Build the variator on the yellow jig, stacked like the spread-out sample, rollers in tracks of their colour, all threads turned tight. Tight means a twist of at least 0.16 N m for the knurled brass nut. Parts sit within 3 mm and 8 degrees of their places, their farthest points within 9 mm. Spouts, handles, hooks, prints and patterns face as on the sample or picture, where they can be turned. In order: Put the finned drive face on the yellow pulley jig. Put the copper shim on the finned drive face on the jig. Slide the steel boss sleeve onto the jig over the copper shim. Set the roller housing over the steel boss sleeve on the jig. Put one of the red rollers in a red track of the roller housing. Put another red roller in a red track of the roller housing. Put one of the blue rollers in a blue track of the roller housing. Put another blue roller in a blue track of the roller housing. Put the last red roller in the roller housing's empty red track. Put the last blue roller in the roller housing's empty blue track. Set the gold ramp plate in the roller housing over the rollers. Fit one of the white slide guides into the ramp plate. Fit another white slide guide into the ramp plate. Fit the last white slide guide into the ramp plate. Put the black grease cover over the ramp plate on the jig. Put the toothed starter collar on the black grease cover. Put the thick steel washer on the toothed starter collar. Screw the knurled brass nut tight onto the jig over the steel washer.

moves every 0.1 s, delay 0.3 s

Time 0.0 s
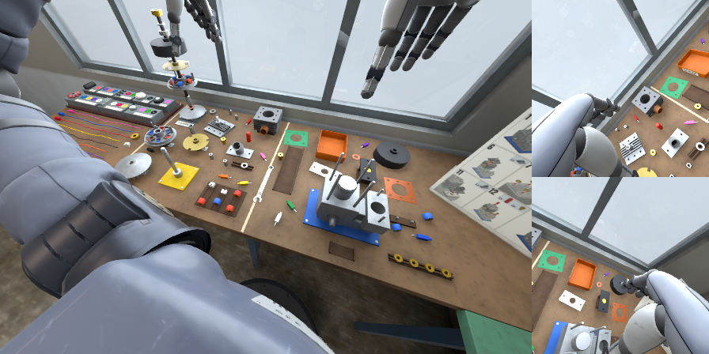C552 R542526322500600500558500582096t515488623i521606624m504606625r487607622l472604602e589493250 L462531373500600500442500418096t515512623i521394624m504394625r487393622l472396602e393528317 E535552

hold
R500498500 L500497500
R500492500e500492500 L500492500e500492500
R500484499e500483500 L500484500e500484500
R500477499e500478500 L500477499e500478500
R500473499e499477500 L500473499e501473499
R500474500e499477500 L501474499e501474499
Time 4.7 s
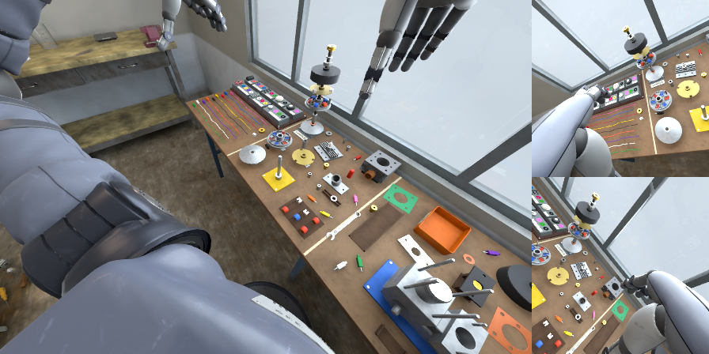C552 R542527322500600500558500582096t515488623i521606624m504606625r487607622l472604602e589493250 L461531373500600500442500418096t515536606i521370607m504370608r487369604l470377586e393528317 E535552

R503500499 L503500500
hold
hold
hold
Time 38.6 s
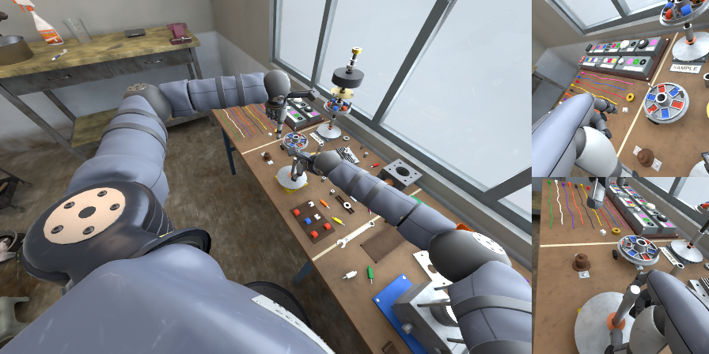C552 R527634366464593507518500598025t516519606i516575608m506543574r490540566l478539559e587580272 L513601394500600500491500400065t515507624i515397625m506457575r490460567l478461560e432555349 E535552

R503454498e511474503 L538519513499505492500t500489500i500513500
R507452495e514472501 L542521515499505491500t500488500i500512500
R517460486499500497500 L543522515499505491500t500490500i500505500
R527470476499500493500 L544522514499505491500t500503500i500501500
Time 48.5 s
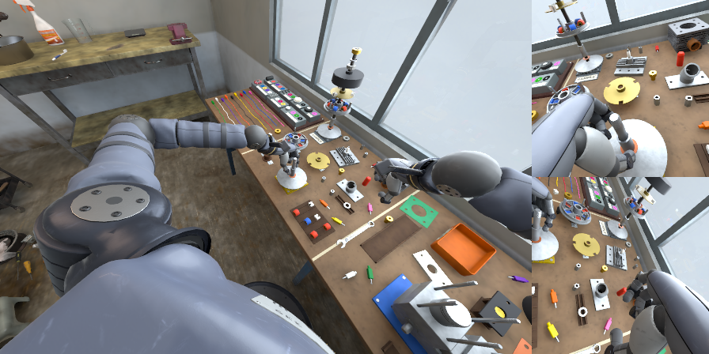C552 R578601323500600500518500598025t516519606i516575608m506543574r490540566l478539559e626554236 L526628366530593477433503425019t515477624i515429625m506457573r490459564l478461557e418568340 E535552

Lr500501501
hold
hold
L500495500t500505500i500496500
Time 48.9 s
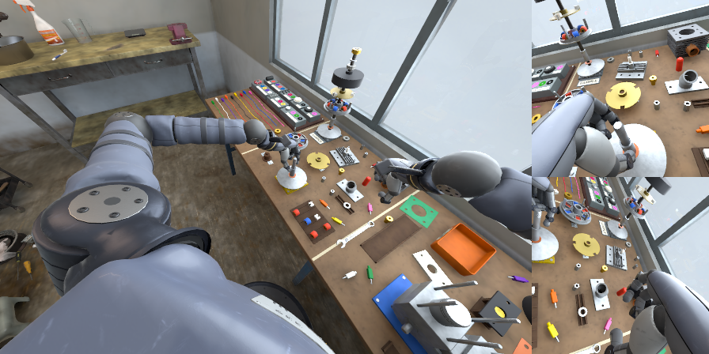C552 R578601323500600500518500598025t516519606i516575608m506543574r490540566l478539559e626554236 L526624365530593477433503426019t515477624i515429625m507457574r490459566l479461559e417567341 E535552

L500487500e498492501
L500475501
L501466503
L503465515500498500500
L505471530500497501500
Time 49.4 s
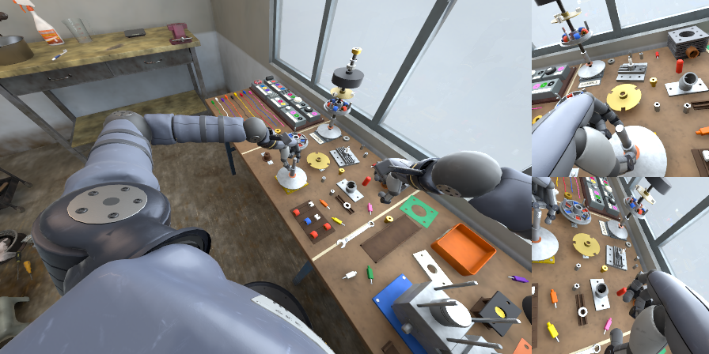C552 R578601323500600500518500598025t516519606i516575608m506543574r490540566l478539559e626554236 L526620365530593477433503425024t515481624i515426625m507457574r490460566l479461559e417564341 E535552

L507485541499496501500
L508498547499495501500
L508506550500495501500
L509506550500495501500e528502511
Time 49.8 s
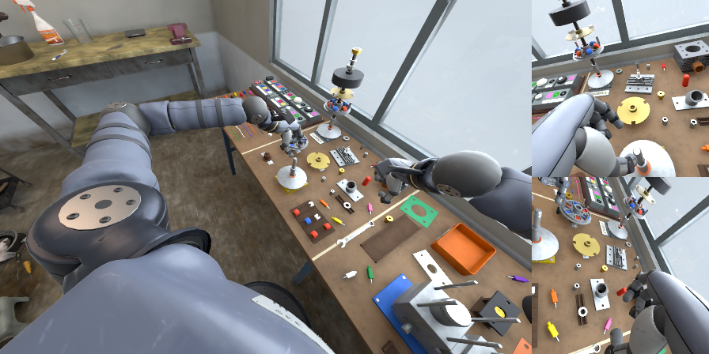C552 R578601323500600500518500598025t516519606i516575608m506543574r490540566l478539559e626554236 L528607375530593478436503423025t515482624i515425625m507457574r490460566l479461559e421562344 E535552

L509505550500495500500
L508506549501495500500
L507512547501495501500
L507520543501495501500
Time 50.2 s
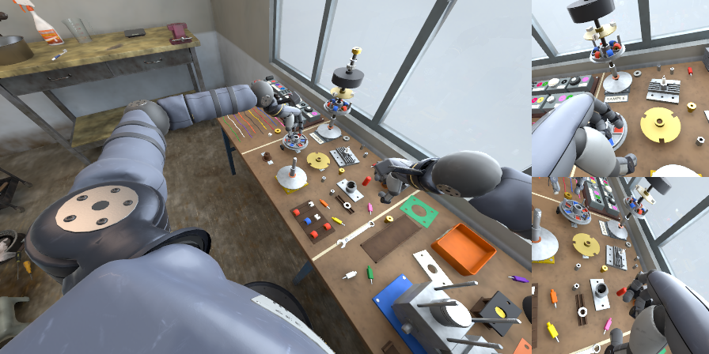C552 R578601323500600500518500598025t516519606i516575608m506543574r490540566l478539559e626554236 L531609393530593479441501420025t515482624i515425625m507457574r490460566l479461559e430563347 E535552

L505529530500496501500
L502533516500497501500
L500528506
L500517501501498500500
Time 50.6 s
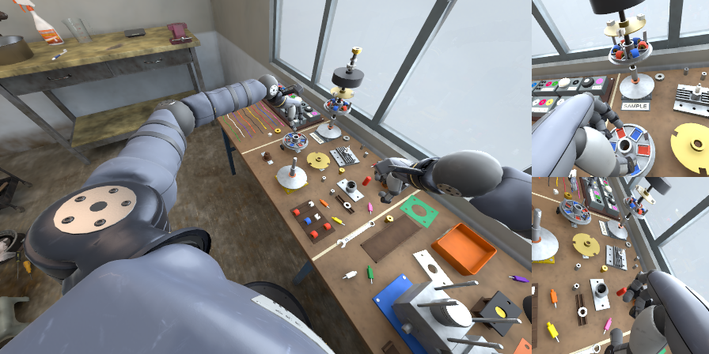C552 R578601323500600500518500598025t516519606i516575608m506543574r490540566l478539559e626554236 L534615415531593481447500415026t515482624i515425625m507457574r490460566l479461559e447567350 E535552

L500508500501499500500
hold
hold
L500500499
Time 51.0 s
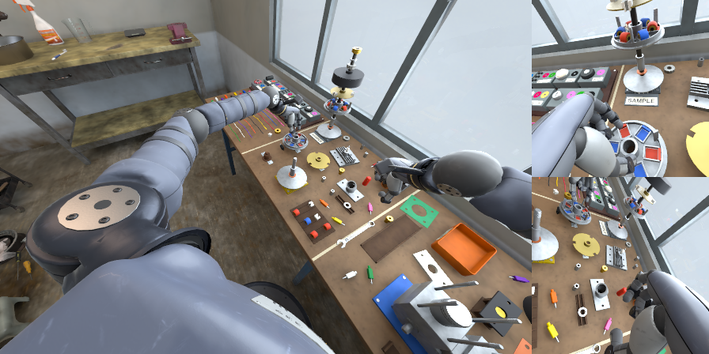C552 R578601323500600500518500598025t516519606i516575608m506543574r490540566l478539559e626554236 L535625417531593481449500414026t515482624i515425625m507457574r490460566l479461559e450571350 E535552

hold
L499501500
L500504500
L501508499
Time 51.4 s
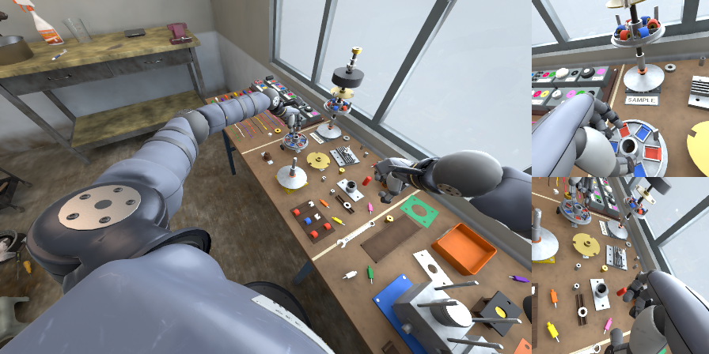C552 R578601323500600500518500598025t516519606i516575608m506543574r490540566l478539559e626554236 L535625417531593482449500414026t515482624i515425625m507457574r490460566l479461559e450571350 E535552

L501513499
L500515500e504504499
L500513500e503502499
L500509500
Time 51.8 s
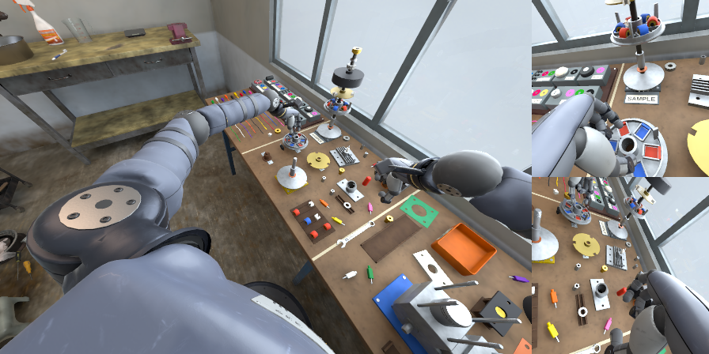C552 R578601323500600500518500598025t516519606i516575608m506543574r490540566l478539559e626554236 L535627417531593482449500414026t515482624i515425625m507457574r490460566l479461559e451572350 E535552

hold
L500501500
hold
hold
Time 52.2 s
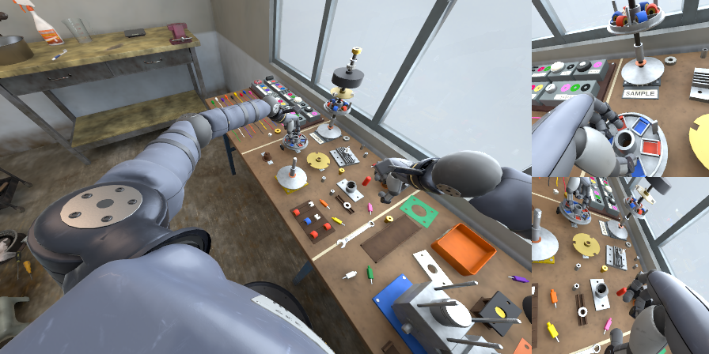C552 R578601323500600500518500598025t516519606i516575608m506543574r490540566l478539559e626554236 L535633417531593482449500414026t515482624i515425625m507457574r490460566l479461559e452574349 E535552

Lt500496500i500504500
Li500505500
Lt500496500
Lt500497500i500505500
Lt500497500i500505500
Lt500497500i500505500
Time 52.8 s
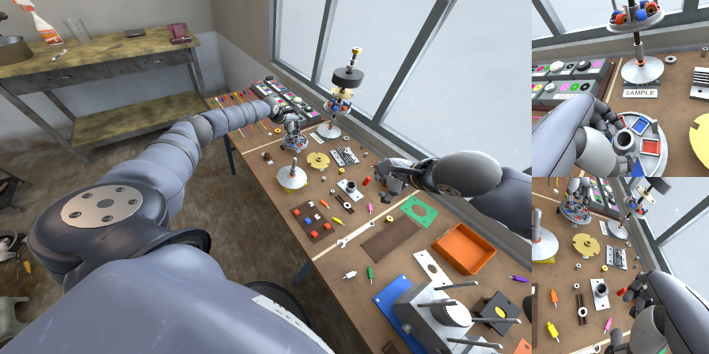C552 R578601323500600500518500598025t516519606i516575608m506543574r490540566l478539559e626554236 L535633417531593482449500414021t515479624i515428625m507457574r490460566l479461559e452574349 E535552

Lt500497501i499500500
Lt500501500i500502499
Lt501488497i502514496m500500498r500500499l500500499
Lt502475492i505527491m500500497r500500497l500500497
L499499500t503467487i506533485m500500497l501500497
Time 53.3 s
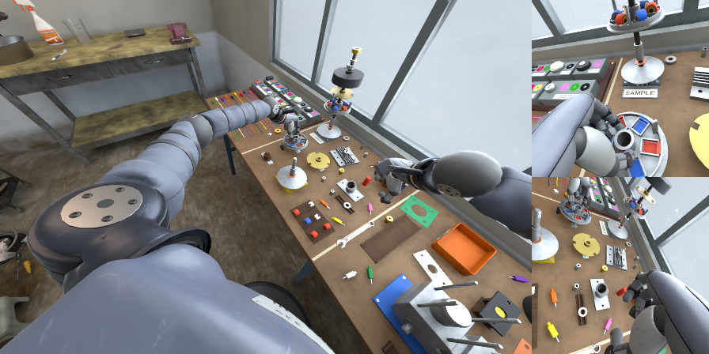C552 R578601323500600500518500598025t516519606i516575608m506543574r490540566l478539559e626554236 L535633417531593482449500414016t515475624i515432626m507457574r490460566l479461559e452574349 E535552

L500494499m500500497r500500497
L500487500t504467487i504532485m500500497r500500497l501499498
L500477500m500500497l500500498
L500469499m500500497r500500497l500500498
